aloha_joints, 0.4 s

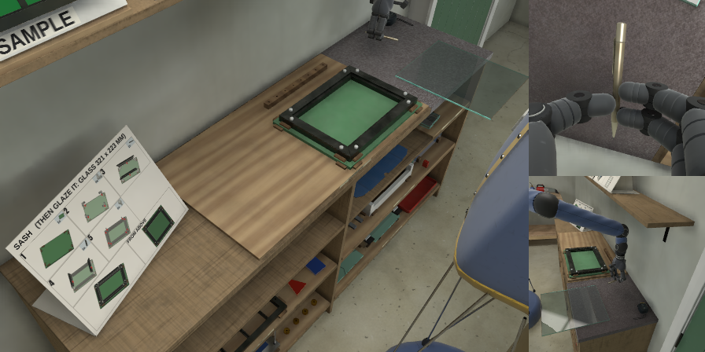R joints 96 65 -121 62 -68 13 -7, 733 -845 85, 0 -1 -100, -11 99 -1, 1, tips 0 -13 159, 15 11 160, -15 11 160. Torso joints 832. Base. Camera 164 824 1124, 37 -58 -73, -84 -54 0
[1.669, 1.137, -2.109, 1.081, -1.181, 0.225, -0.128, 0.01, 0.000, -0.013, 0.159, 0.015, 0.011, 0.160, -0.015, 0.011, 0.160, 0.832, 0.000, 0.000, 0.000]

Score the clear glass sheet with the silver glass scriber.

[1.639, 1.159, -2.033, 1.073, -1.196, 0.272, 0.079, 0.00, 0.000, -0.005, 0.154, 0.015, 0.004, 0.157, -0.015, 0.004, 0.157, 0.832, 0.000, 0.000, 0.000]
